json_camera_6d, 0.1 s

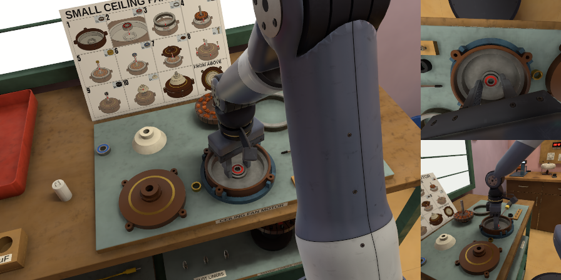R 61 60 801, 8 68 73, -84 44 -31, 40. Base. Camera 674, -8 -68 -73
{"arm": {"position": [0.061, 0.060, 0.801], "rotation": [0.529, 0.594, -0.606, -0.845, 0.437, -0.309], "gripper": 0.040}, "base": [0.000, 0.000, 0.000]}

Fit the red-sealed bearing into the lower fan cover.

{"arm": {"position": [0.062, 0.060, 0.801], "rotation": [0.529, 0.594, -0.606, -0.845, 0.437, -0.310], "gripper": 0.045}, "base": [0.000, 0.000, 0.000]}
